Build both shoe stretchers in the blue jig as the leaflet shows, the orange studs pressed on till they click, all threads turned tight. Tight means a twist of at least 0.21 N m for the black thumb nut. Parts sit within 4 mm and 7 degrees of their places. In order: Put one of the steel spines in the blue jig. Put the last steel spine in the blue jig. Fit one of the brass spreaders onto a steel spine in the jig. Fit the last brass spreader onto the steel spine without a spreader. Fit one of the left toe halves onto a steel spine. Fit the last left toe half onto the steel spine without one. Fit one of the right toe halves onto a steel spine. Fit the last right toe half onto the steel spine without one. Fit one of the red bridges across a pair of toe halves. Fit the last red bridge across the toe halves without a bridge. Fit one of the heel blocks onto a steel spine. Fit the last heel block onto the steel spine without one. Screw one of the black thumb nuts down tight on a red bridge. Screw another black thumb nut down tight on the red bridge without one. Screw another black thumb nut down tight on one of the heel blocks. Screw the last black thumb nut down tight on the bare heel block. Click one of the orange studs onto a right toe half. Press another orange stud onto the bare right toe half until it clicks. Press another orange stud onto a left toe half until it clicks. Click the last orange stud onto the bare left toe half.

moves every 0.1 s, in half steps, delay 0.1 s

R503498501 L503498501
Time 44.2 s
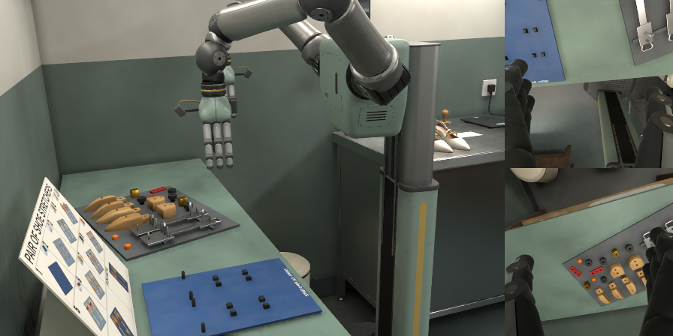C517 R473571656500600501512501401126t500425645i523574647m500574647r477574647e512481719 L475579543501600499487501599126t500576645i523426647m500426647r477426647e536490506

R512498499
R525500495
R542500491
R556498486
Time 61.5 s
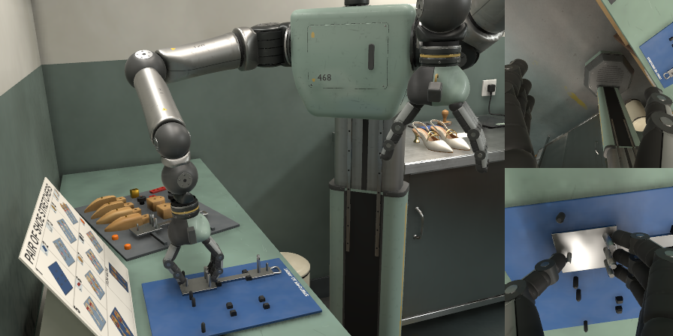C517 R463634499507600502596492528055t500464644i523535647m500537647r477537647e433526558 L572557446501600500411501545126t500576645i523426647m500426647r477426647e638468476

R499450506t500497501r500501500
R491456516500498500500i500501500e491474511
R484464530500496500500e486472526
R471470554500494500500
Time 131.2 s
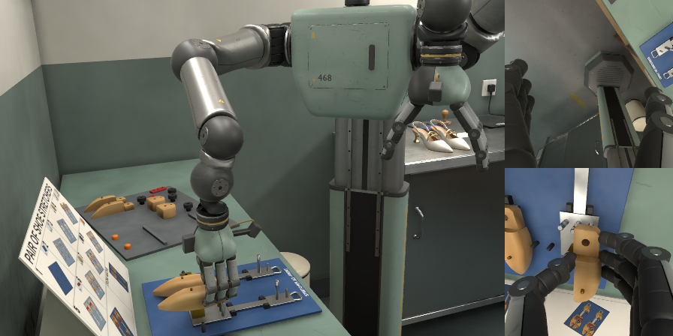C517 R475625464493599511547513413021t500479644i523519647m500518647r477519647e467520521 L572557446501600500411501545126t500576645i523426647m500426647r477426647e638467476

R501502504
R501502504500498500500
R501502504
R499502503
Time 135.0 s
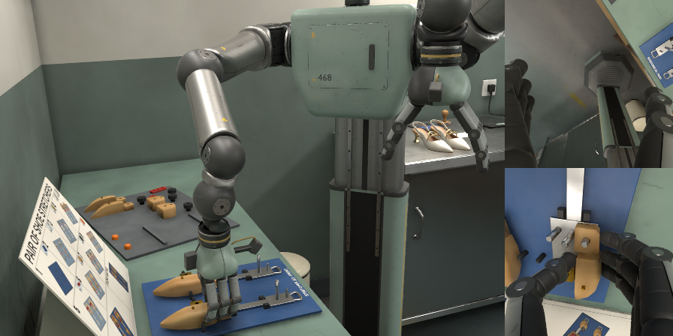C517 R476632464493599511546513412027t500476644i523522647m500521647r477522647e469524520 L572557446501600500411501545126t500576645i523426647m500426647r477426647e638467476

R500444507500498500500t500499500i500502500m500502500r500502500
R494452516502494499500t500495501i500505500m500505500r500505500
R484460530502488499500t500496501
R470470552500476500500e445460533
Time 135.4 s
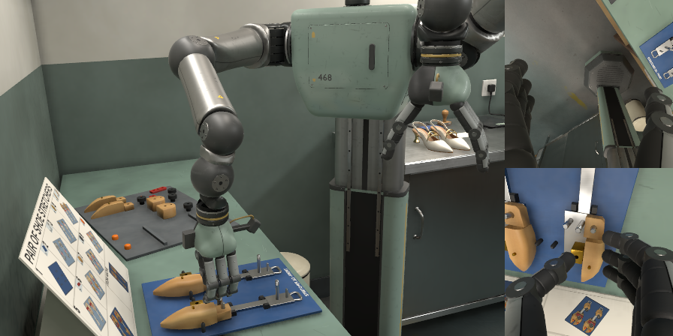C517 R474622467493599511550514415034t500473645i523526647m500525647r477525647e464517523 L573557446501600500411500545126t500576645i523426647m500426647r477426647e638467476

R459474572500464500500
R452482589502458499500t500499500
R448488598500454500500
R447492599500452500500
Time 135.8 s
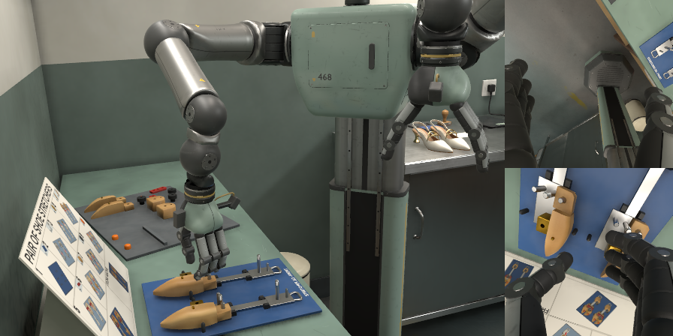C517 R464618484489599508574513434037t500472645i523527647m500526647r477527647e447509537 L572557446501600500411501545126t500576645i523426647m500426647r477426647e638467476

R447494599501452502500e439472578
R449494595501452502500e448480577
R448494598503452501500e442500593
R447494597503452501500e445506603
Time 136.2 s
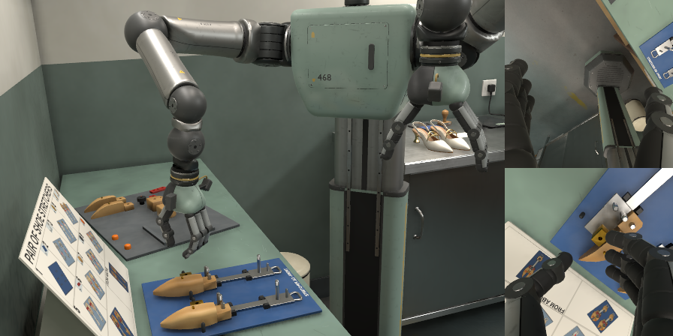C517 R453616505487599504593514465037t500472645i523527647m500526647r477527647e434505557 L572557446501600500411500545126t500576645i523426647m500426647r477426647e638467476

R447494599500452500500e449516617
R446492598500452500500e459516620
R446492598501452502500
R449494595499452503500e480520630
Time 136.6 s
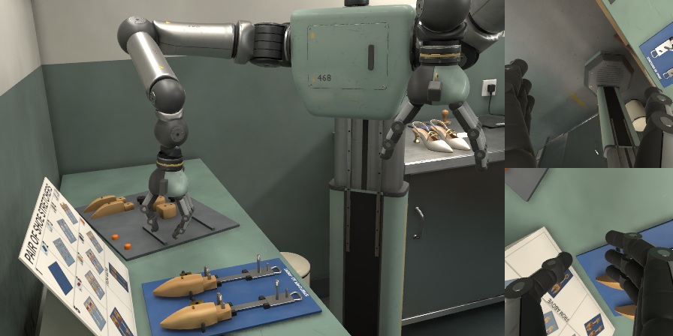C517 R441615526486599499599514501037t500472645i523527647m500526647r477527647e424507584 L572557446501600500411501545126t500576645i523426647m500426647r477426647e638467476

R451494594499452503500e491532642
R447494597501452502500e503534643
R447494597501452502500e518536647
R447494597501452502500
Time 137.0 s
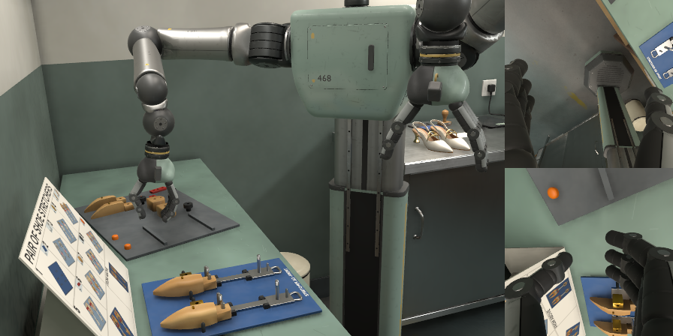C517 R429614546486599494592515535037t500472645i523527647m500526647r477527647e425515617 L572557446501600500411501545126t500576645i523426647m500426647r477426647e638467476

R448494598501450502500
R448492598498450501500e556534624
R447492597498452501500e560524605
R447494597499452503500
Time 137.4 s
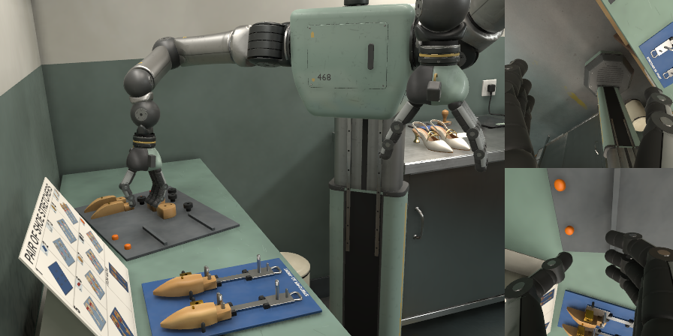C517 R417613568490599489574515566037t500472645i523527647m500526647r477527647e437523645 L572557446501600500411501545126t500576645i523426647m500426647r477426647e638467476

R450494593499452503500e553504570
R447492597501450502500
R448492594501450502500
R447492597499450503500
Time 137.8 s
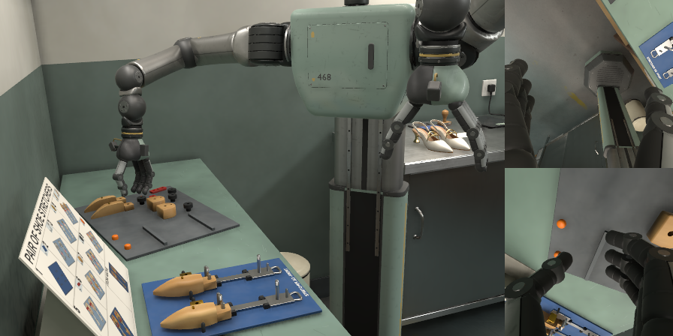C517 R406612588494599486545516588037t500472645i523527647m500526647r477527647e448523658 L572557446501600500411501545126t500576645i523426647m500426647r477426647e638467476

R447492597499450503500e524476525
R449492595499450503500
R449492595501452502500
R447494597501452502500e492468491
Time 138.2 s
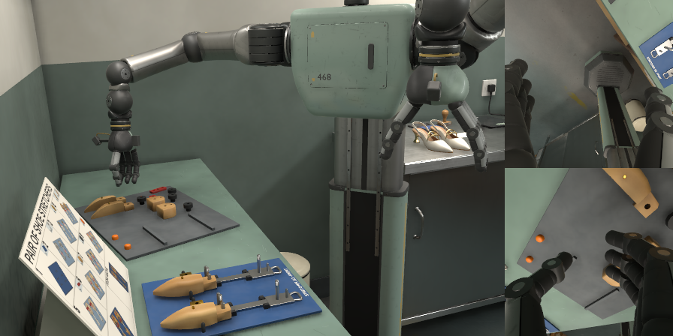C517 R394610609499599483511517598037t500472645i523527647m500526647r477527647e452518662 L572557446501600500411501545126t500576645i523426647m500426647r477426647e638467476

R448496594498450501500e481466484
R451504592500452500500e472476473
R453514583501456502500e463478460
R462530572501464502500e461480457
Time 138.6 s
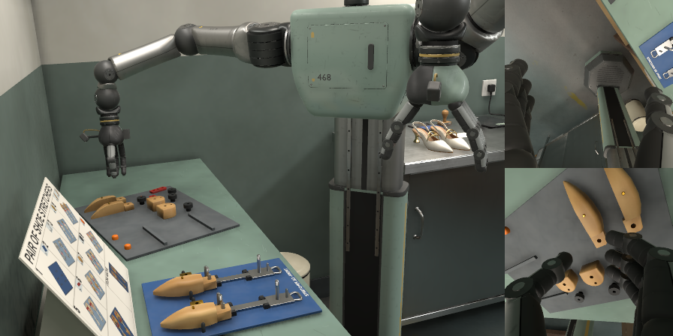C517 R383612628506598483477518596037t500472645i523527647m500526647r477527647e446511656 L572557446501600500411501545126t500576645i523426647m500426647r477426647e638468476

R471546556501470502500e459490451
R481560540501478502500e463506453
R488566525501488502500e468516461
R495556513499494503500e480516470
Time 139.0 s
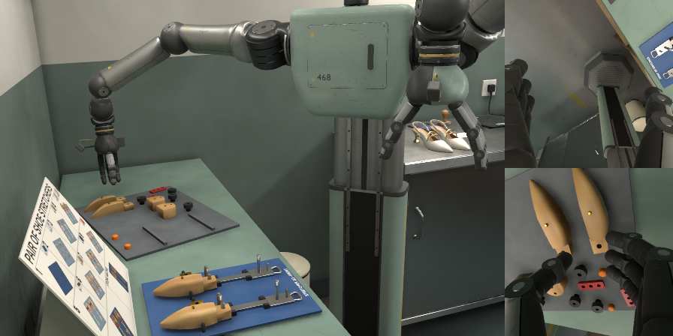C517 R378626638508598485460518590037t500472645i523527647m500526647r477527647e438512646 L572557446501600500411501545126t500576645i523426647m500426647r477426647e638467476

R502538506e490512482
R502518503e494506492
hold
hold
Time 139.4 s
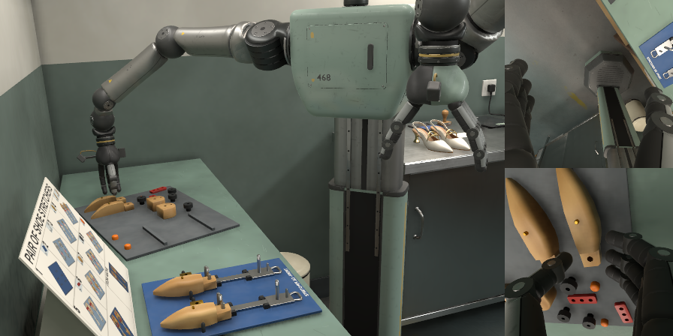C517 R377630639508598484460518590037t500472645i523527647m500526647r477527647e437513644 L572557446501600500411501545126t500576645i523426647m500426647r477426647e638467476

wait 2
R503498501
R504498499
R506498498
R506498498
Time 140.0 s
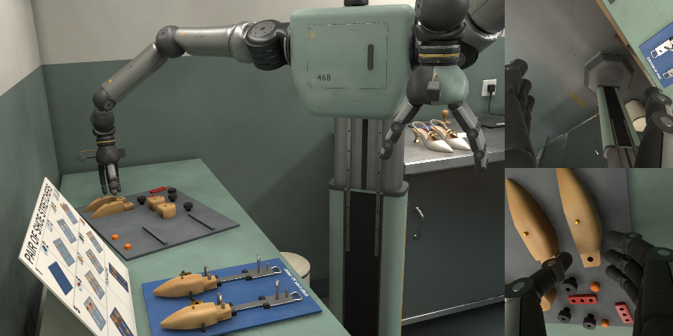C517 R378630638507598484460517590037t500472645i523527647m500526647r477527647e437513644 L572557446501600500411501545126t500576645i523426647m500426647r477426647e638467476

hold
hold
R502506499
R502514499502500499500
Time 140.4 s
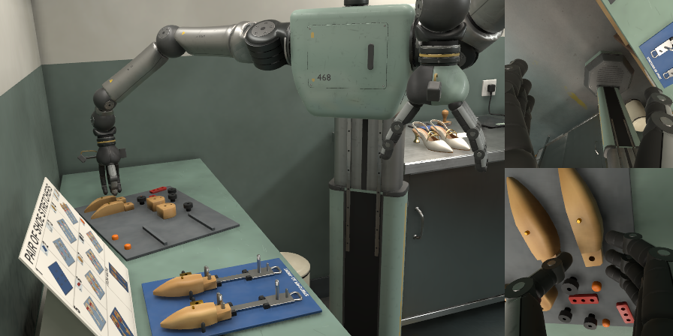C517 R378631638507598484460517590037t500472645i523527647m500526647r477527647e437513644 L572557446501600500411501545126t500576645i523426647m500426647r477426647e638467476

R502518499
R501520502
R503516501
R503512501
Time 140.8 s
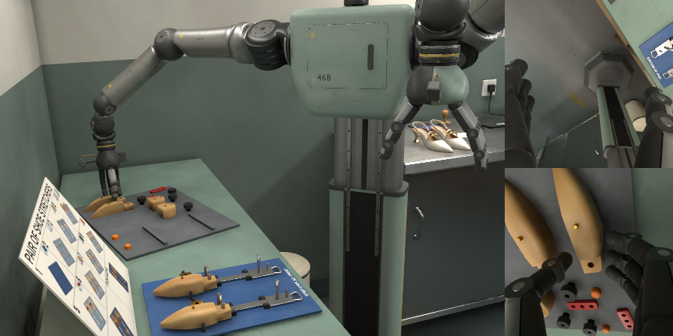C517 R378635638508599485460517590037t500472645i523527647m500526647r477527647e435516641 L572557446501600500411501545126t500576645i523426647m500426647r477426647e638467476

hold
R504500502
hold
Rt500504500i500496500m500496500r500495500
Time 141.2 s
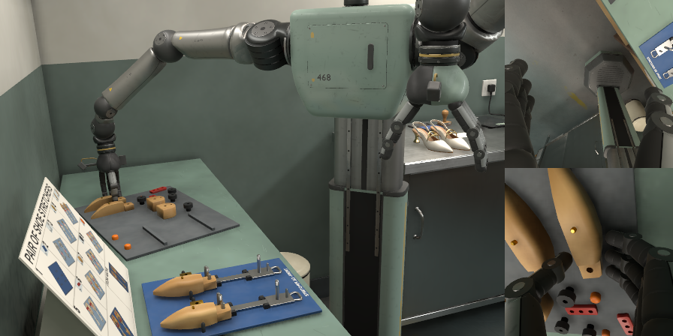C517 R378637638508599485460517590037t500472645i523527647m500526647r477527647e435516641 L572557446501600500411501545126t500576645i523426647m500426647r477426647e638467476

Rt500508500i500492500m500494500r500492500
Ri500489500r500494500
Ri500494500m500494500r500494500
Rt500501500i500499500m500494500r500494500
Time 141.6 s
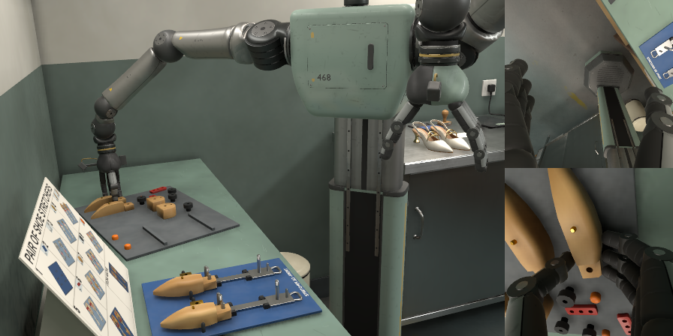C517 R378637638508599485460517590026t500477645i523521647m500521647r477521647e435516641 L572557446501600500411501545126t500576645i523426647m500426647r477426647e638467476

Rt500506498i500496499m500497499r500496499
Rt500515494i500492497m500494497r500493497
Rt500524490i500487495m500491496r500490496
Rt500525489i500486495m500490496r500489495
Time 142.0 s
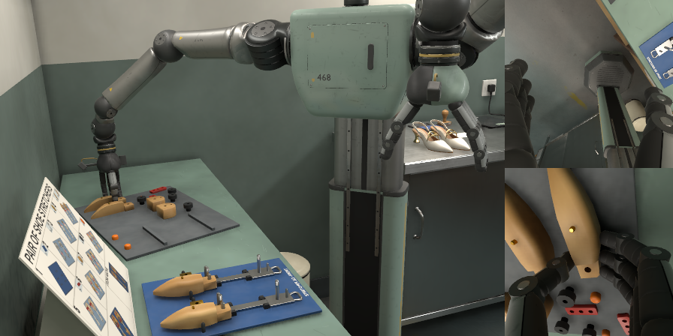C517 R378636638508599485460517590023t500478645i523520647m500519646r477519647e435516641 L572557446501600500411501545126t500576645i523426647m500426647r477426647e638467476

Rm500489496r500488496
Rt500523490
Ri500486495
hold
R501490502
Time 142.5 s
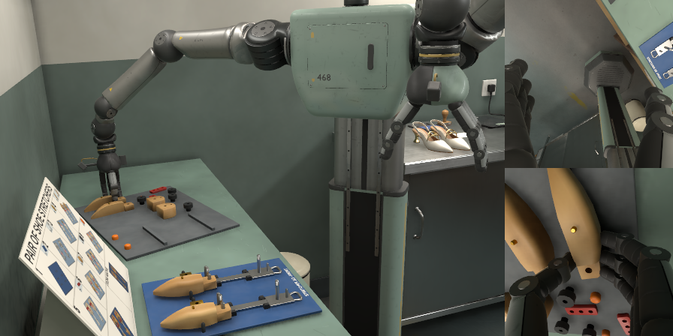C517 R378636638508599485460517590021t500479644i523520647m500519646r477519647e435516641 L572557446501600500411501545126t500576645i523426647m500426647r477426647e638467476

R501476502
R504460499
R508448494
R516446484500502500500e514464517
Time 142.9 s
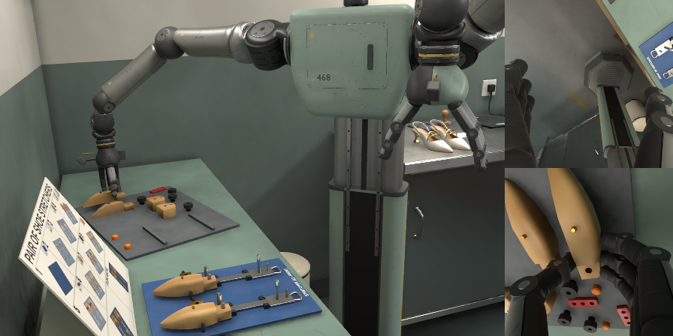C517 R378629637508599485460517590021t500479644i523520647m500519646r477519647e437512644 L572557446501600500411501545126t500576645i523426647m500426647r477426647e638467476

R525454466500504500500e515454514
R538464445500504500500e517462518
R550474427500504500500
R555482414498506501500
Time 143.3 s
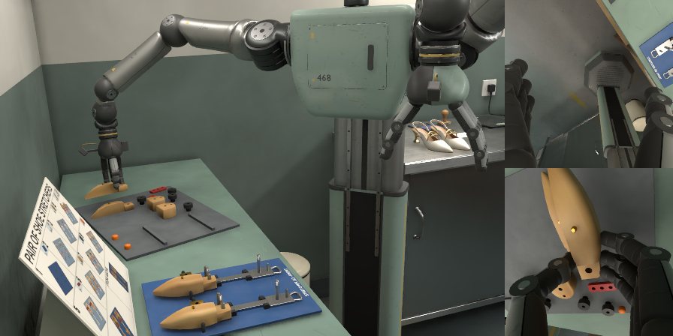C517 R385621626507599486463516591021t500479644i523520647m500519646r477519647e441504649 L572557446501600500411501545126t500576645i523426647m500426647r477426647e638467476

R561494412500506500500
R561496412500506500500
R560498411500506500500
R559496413500506500500
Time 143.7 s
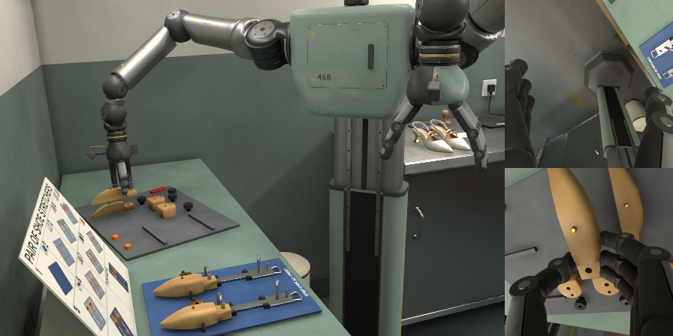C517 R398621607506599486467515593021t500479644i523520647m500519646r477519647e443502651 L572557446501600500411501545126t500576645i523426647m500426647r477426647e638467476

R560496411500504500500e492518496
R563498411500504500500
R562498409500506500500
R561498412500506500500
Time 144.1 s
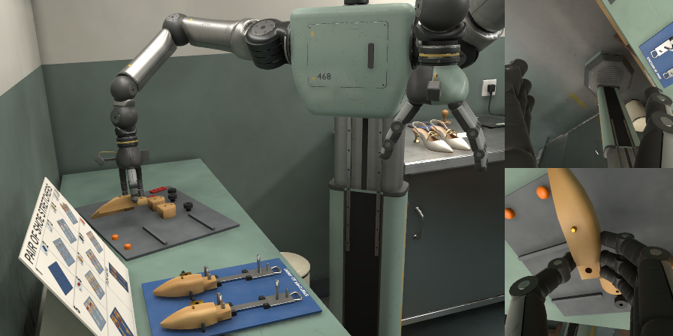C517 R410621587505599486471514594021t500479644i523520647m500519646r477519647e440505648 L572557446501600500411501545126t500576645i523426647m500426647r477426647e638467475

R562496409500506500500
R561498412500506500500
R560498411500506500500
R558496412501504502500
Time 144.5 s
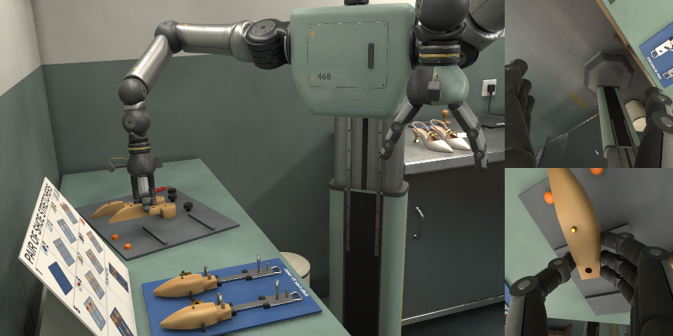C517 R423621567504599486475514596021t500479644i523520647m500519646r477519647e434512640 L572557446501600500411501545126t500576645i523426647m500426647r477426647e638467475

R559496413501504502500
R563498411502506499500
R561498412502506499500
R561498412501506502500
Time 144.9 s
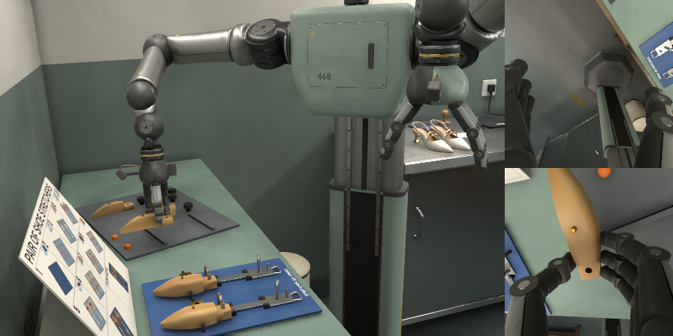C517 R436620548503599488478513597021t500479644i523520647m500519646r477519647e428522625 L572557446501600500411501545126t500576645i523426647m500426647r477426647e638467476

R561498412501506502500
R559496413501506502500e485540396
R559496413e491534392
R563498411500504500500e497524386
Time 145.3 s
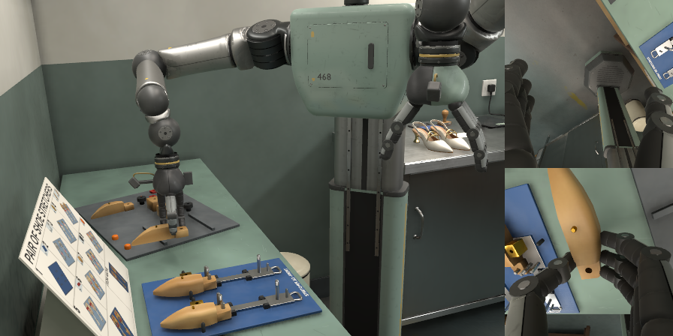C517 R448620528502599488482512598021t500479644i523520647m500519646r477519647e424531604 L572557446501600500411501545126t500576645i523426647m500426647r477426647e638467476

R562502414500506500500e504508381
R556504418501506502500e509496385
R548508428501504502500e513494402
R535514449500504500500e516496424
